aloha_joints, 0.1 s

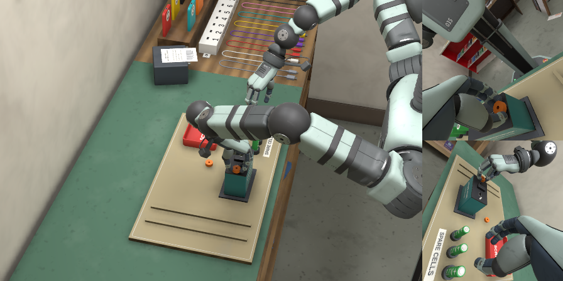R joints 147 50 28 118 24 -18 -76, 462 -198 999, 0 0 -100, 58 81 -1, 34, tips 12 16 104, 20 63 105, 5 62 105, -8 34 55. L joints 118 -2 22 65 -26 -84 -117, 481 41 964, 0 1 -100, 94 35 1, 15, tips 12 -25 104, 20 -53 105, 5 -53 105, -8 -34 49. Torso joints 721. Base. Camera 265 1357 2236, 16 -73 -66, -97 -23 2
[2.056, -0.034, 0.392, 1.130, -0.454, -1.469, -2.037, 0.19, 0.012, -0.025, 0.104, 0.020, -0.053, 0.105, 0.005, -0.053, 0.105, -0.008, -0.034, 0.049, 2.574, 0.867, 0.483, 2.061, 0.421, -0.321, -1.319, 0.42, 0.012, 0.016, 0.104, 0.020, 0.063, 0.105, 0.005, 0.062, 0.105, -0.008, 0.034, 0.055, 0.721, 0.000, 0.000, 0.000]

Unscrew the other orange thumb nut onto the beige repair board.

[2.137, 0.110, 0.433, 1.353, -0.341, -1.159, -1.798, 0.01, 0.014, -0.035, 0.101, 0.019, -0.046, 0.104, 0.005, -0.048, 0.103, -0.008, -0.035, 0.048, 2.575, 0.868, 0.482, 2.061, 0.422, -0.321, -1.319, 0.43, 0.012, 0.016, 0.104, 0.020, 0.062, 0.105, 0.005, 0.062, 0.105, -0.008, 0.034, 0.055, 0.721, 0.000, 0.000, 0.000]
